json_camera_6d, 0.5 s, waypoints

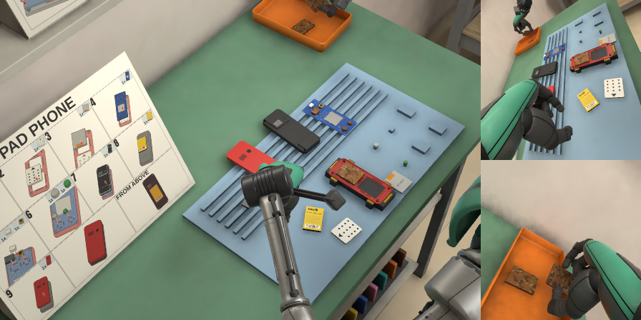R 174 -365 1750, -23 41 88, -65 -74 17, 20, tips 17 22 107, 17 70 108, 6 45 63, -10 43 56, -22 42 51. L 84 87 1333, 1 63 77, -26 75 -61, 15, tips 15 -26 124, 15 -68 125, 6 -44 75, -10 -40 66, -21 -39 60. Base. Camera 1180, -1 -63 -78
{"right": {"position": [0.174, -0.365, 1.750], "rotation": [-0.723, 0.535, -0.437, -0.650, -0.741, 0.169], "gripper": 0.020, "thumb": [0.017, 0.022, 0.107], "index": [0.017, 0.070, 0.108], "middle": [0.006, 0.045, 0.063], "ring": [-0.010, 0.043, 0.056], "little": [-0.022, 0.042, 0.051]}, "left": {"position": [0.084, 0.087, 1.333], "rotation": [0.966, 0.191, -0.174, -0.258, 0.751, -0.608], "gripper": 0.015, "thumb": [0.015, -0.026, 0.124], "index": [0.015, -0.068, 0.125], "middle": [0.006, -0.044, 0.075], "ring": [-0.010, -0.040, 0.066], "little": [-0.021, -0.039, 0.060]}, "base": [0.000, 0.000, 0.000]}

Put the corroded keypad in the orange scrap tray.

{"right": {"position": [0.174, -0.344, 1.778], "rotation": [-0.729, 0.533, -0.429, -0.642, -0.749, 0.162], "gripper": 0.021, "thumb": [0.017, 0.021, 0.107], "index": [0.017, 0.071, 0.108], "middle": [0.006, 0.045, 0.063], "ring": [-0.010, 0.044, 0.056], "little": [-0.022, 0.042, 0.051]}, "left": {"position": [0.084, 0.087, 1.333], "rotation": [0.966, 0.191, -0.174, -0.258, 0.751, -0.608], "gripper": 0.015, "thumb": [0.015, -0.026, 0.124], "index": [0.015, -0.068, 0.125], "middle": [0.006, -0.043, 0.074], "ring": [-0.010, -0.040, 0.066], "little": [-0.021, -0.039, 0.060]}, "base": [0.000, 0.000, 0.000]}
